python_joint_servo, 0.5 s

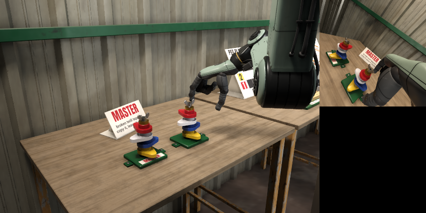R joints 40 -1 105 48 -89 -71, 488 -119 153, 17 13 -98, 78 59 21, 51, tips 19 9 149, 19 106 150, 8 52 90, -13 48 80. Torso joints 820. Base. Camera -238 414 427, 86 -42 -31, -44 -90 -3
arm.servo_j([0.693, -0.021, 1.834, 0.830, -1.558, -1.243])
arm.gripper.move(0.051)
arm.move_thumb(0.019, 0.009, 0.149)
arm.move_index(0.019, 0.106, 0.150)
arm.move_middle(0.008, 0.052, 0.090)
arm.move_ring(-0.013, 0.048, 0.080)
torso.move(0.820)
base.move(0.000, 0.000, 0.000)

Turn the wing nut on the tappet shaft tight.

arm.servo_j([0.671, -0.118, 1.934, 0.819, -1.545, -1.224])
arm.gripper.move(0.049)
arm.move_index(0.019, 0.102, 0.150)
arm.move_middle(0.008, 0.052, 0.089)
arm.move_ring(-0.014, 0.048, 0.080)
